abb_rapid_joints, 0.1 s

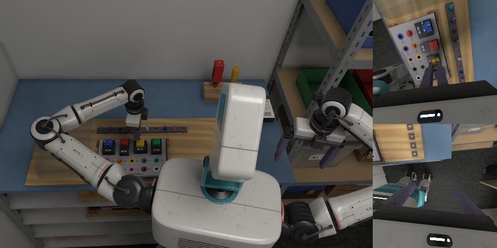R joints 153 57 -98 118 -36 112 -110, 240 -240 1213, 0 0 -100, 0 -100 0, 128. L joints 117 70 -109 118 100 -91 -38, 389 323 982, 2 0 -100, 100 10 2, 11. Torso joints 357. Base. Camera -352 70 2030, 62 5 -78, 16 -98 7
T_ROB_R: MoveAbsJ [153.2,57.5,-97.5,118.5,-36.0,111.9,-110.0], vmax, fine, tool0;
T_ROB_R: g_MoveTo 128.0;
T_ROB_L: MoveAbsJ [116.8,70.0,-109.4,117.7,99.9,-90.5,-38.1], vmax, fine, tool0;
T_ROB_L: g_MoveTo 11.3;
Set_torso [357.3];
Set_base [0.0,0.0,0.0];

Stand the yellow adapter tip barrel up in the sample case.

T_ROB_R: MoveAbsJ [153.1,57.4,-97.6,118.5,-36.1,111.8,-110.0], vmax, fine, tool0;
T_ROB_L: MoveAbsJ [119.1,77.6,-111.6,126.7,98.9,-92.0,-36.3], vmax, fine, tool0;
T_ROB_L: g_MoveTo 0.4;
Set_base [-0.2,0.0,0.0];
